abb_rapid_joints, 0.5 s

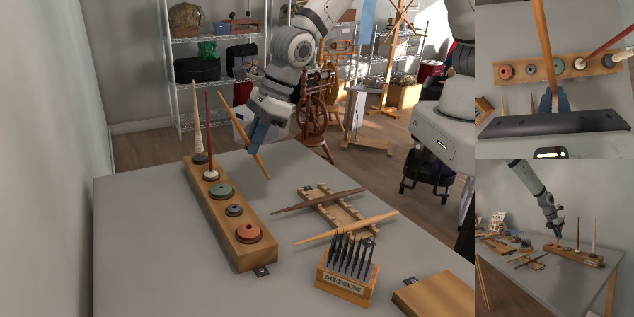R joints -24 38 96 -7 23 6, 662 251 953, 37 11 -92, 39 -92 5, 10. Torso joints 529. Camera 651 905 1258, 6 -89 -45, -100 -5 -3
MoveAbsJ [-23.6,38.0,96.4,-7.0,23.4,6.2], vmax, fine, tool0;
g_MoveTo 10.2;
Set_torso [529.4];

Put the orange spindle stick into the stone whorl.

MoveAbsJ [-22.0,38.0,99.9,-8.4,-1.4,6.9], vmax, fine, tool0;
g_MoveTo 0.3;
